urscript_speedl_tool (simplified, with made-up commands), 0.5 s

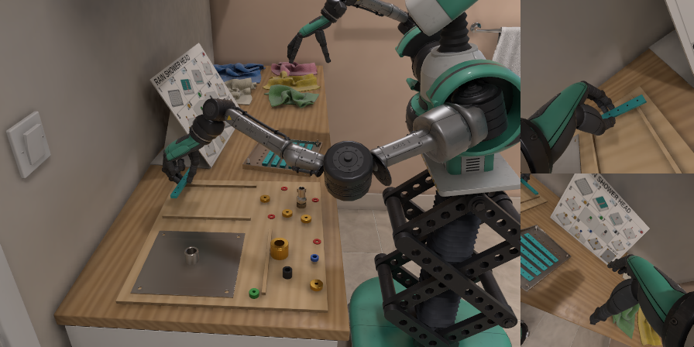R 148 386 1430, 0 100 0, -99 0 10, 96, tips 15 -12 123, 21 106 124, 4 106 125, -13 107 122, -28 104 102. L -211 560 986, -3 100 1, 99 3 -11, 11, tips 14 -33 124, 24 -58 125, 7 -60 125, -10 -42 57, -22 -42 52. Base. Camera 625, -1 49 87, 100 3 0

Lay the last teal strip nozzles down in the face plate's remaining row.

right: speedl(in_tool([0.000, 0.000, 0.000, 0.00, 0.00, 0.00]), a=5)
right: rq_move(0)
right: set_thumb([0.000, 0.000, 0.000])
right: set_index([0.000, 0.000, 0.000])
right: set_middle([0.000, 0.000, 0.000])
right: set_ring([0.000, 0.000, 0.000])
right: set_little([0.000, 0.000, 0.000])
left: speedl(in_tool([0.154, 0.116, -0.101, -0.08, -0.02, 0.11]), a=5)
left: rq_move(255)
left: set_thumb([0.000, 0.000, 0.000])
left: set_index([0.000, 0.000, 0.000])
left: set_middle([0.000, 0.000, 0.000])
left: set_ring([0.000, 0.000, 0.000])
left: set_little([0.000, 0.000, 0.000])
set_base([0.000, 0.000, 0.000])
